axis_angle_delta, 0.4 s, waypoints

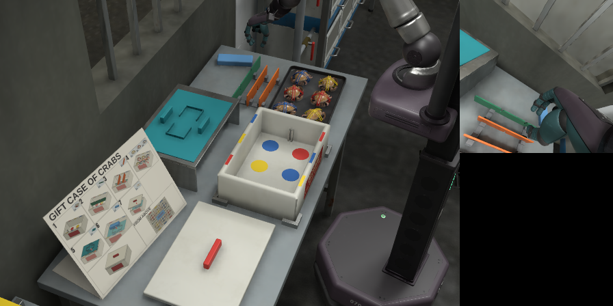R 659 -7 231, -1 0 -100, 99 11 -1, 27, tips 15 24 124, 24 66 125, 6 67 126, -10 40 66, -21 39 60. Base. Camera -289 1613 1429, 40 -61 -69, -83 -55 0

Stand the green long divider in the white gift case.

position: 3.7 0.6 -8.9; rotation: 0.01 -0.15 0.99 3.7; gripper: 1.7; thumb: 0.0 0.6 0.0; index: 0.0 -0.3 0.0; middle: 0.0 -0.4 -0.1; ring: 0.0 0.0 0.0; little: 0.0 0.0 0.0
